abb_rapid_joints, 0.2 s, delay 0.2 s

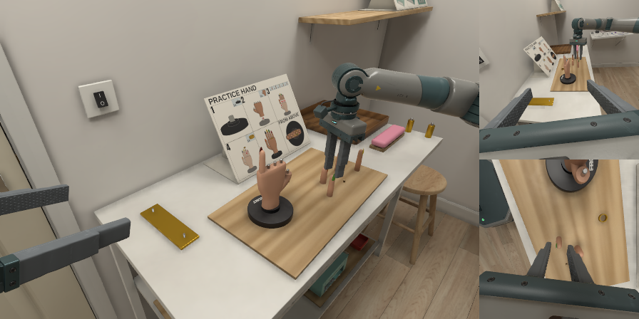R joints 86 64 -76 107 -89 100 -23, 555 -409 105, 0 0 -100, 91 -41 0, 38. L joints 54 42 -12 102 -70 85 -29, 609 211 311, 18 -92 -36, -98 -19 0, 128. Torso joints 580. Base. Camera 257 271 555, 61 -61 -51, -72 -70 -3
T_ROB_R: MoveAbsJ [85.9,64.2,-76.4,107.4,-89.1,99.7,-22.8], vmax, fine, tool0;
T_ROB_R: g_MoveTo 37.5;
T_ROB_L: MoveAbsJ [53.9,42.2,-11.9,101.6,-69.9,85.4,-29.3], vmax, fine, tool0;
T_ROB_L: g_MoveTo 128.0;
Set_torso [579.9];
Set_base [0.0,0.0,0.0];

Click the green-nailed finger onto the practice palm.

T_ROB_R: MoveAbsJ [82.1,64.7,-79.7,108.0,-92.6,93.7,-22.9], vmax, fine, tool0;
T_ROB_L: MoveAbsJ [54.0,42.2,-11.9,101.6,-69.9,85.4,-29.3], vmax, fine, tool0;
Set_base [0.1,-0.2,0.0];
